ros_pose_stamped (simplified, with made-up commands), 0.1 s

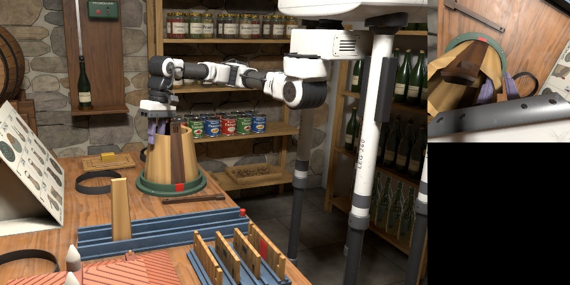R 654 -165 163, 12 7 -99, 86 49 15, 24. Base. Camera 893 978 502, -34 -90 -29, -94 35 2
pose: {position: {x: 0.6540, y: -0.1650, z: 0.1631}, orientation: {x: 0.501, y: 0.862, z: 0.064, w: 0.035}}
gripper: {position: 0.0244}
base: {forward: 0.0000, left: 0.0000, turn_left: 0.000}

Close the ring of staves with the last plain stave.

pose: {position: {x: 0.6525, y: -0.1664, z: 0.1755}, orientation: {x: 0.501, y: 0.862, z: 0.064, w: 0.035}}
base: {forward: -0.0001, left: 0.0000, turn_left: 0.000}
